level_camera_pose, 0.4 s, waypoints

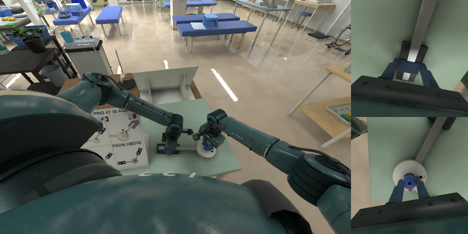R 161 596 332, 0 100 0, -62 0 79, 31. L -33 627 337, -16 99 0, -1 0 -100, 57. Base. Head 31 49. Camera 647, 0 75 66, 100 0 0
R540649333500600500438500579031 L492657334484599500499500400057 B500500500 E500500

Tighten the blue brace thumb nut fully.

R540649333500600500514500599023 L492657334484599501499500400048 E500499
